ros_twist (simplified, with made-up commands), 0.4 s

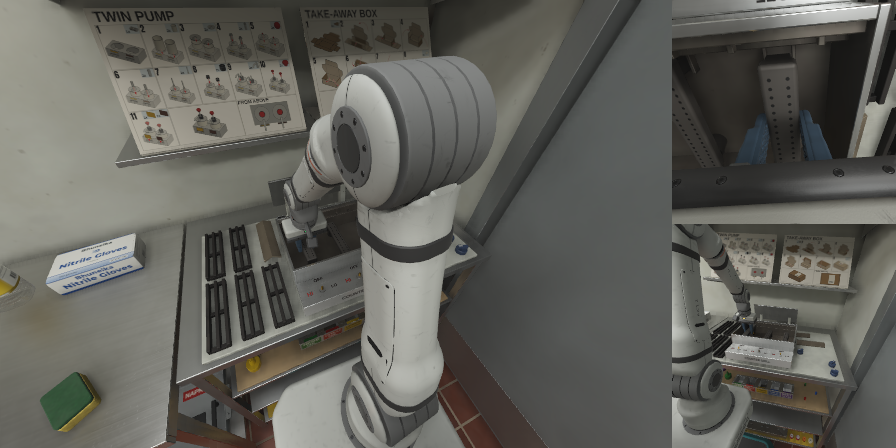R 476 41 1010, 17 0 -98, -4 100 0, 30. Base. Camera 2 121 1542, 68 -25 -68, -35 -94 0

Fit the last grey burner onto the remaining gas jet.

twist: {linear: {x: -0.006, y: 0.001, z: -0.015}, angular: {x: 0.00, y: 0.00, z: 0.00}}
gripper: {position: 0.000}
cmd_vel: {linear: {x: 0.000, y: 0.000}, angular: {z: 0.000}}
